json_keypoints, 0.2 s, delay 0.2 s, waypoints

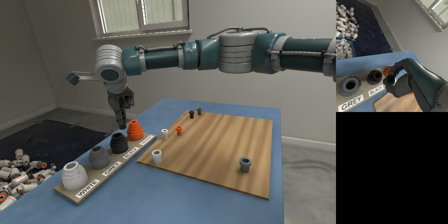R 679 -401 143, -1 0 -100, 39 -92 -1, 24, tips 16 28 124, 24 67 125, 7 67 125, -10 42 56, -22 42 51. Base. Camera 376 124 406, 23 -89 -40, -97 -22 -9
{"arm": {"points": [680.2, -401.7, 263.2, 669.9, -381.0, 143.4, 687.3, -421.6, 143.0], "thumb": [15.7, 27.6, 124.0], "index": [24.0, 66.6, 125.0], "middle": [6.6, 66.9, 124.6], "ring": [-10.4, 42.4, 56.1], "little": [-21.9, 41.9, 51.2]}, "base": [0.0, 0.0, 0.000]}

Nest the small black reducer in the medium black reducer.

{"arm": {"points": [711.4, -410.1, 239.2, 704.9, -396.6, 119.2, 717.8, -424.3, 119.2], "thumb": [16.3, 39.1, 121.1], "index": [22.9, 59.4, 123.1], "middle": [6.0, 61.9, 122.9], "ring": [-9.7, 41.9, 56.6], "little": [-21.4, 41.4, 51.5]}, "base": [-0.6, 0.0, 0.000]}
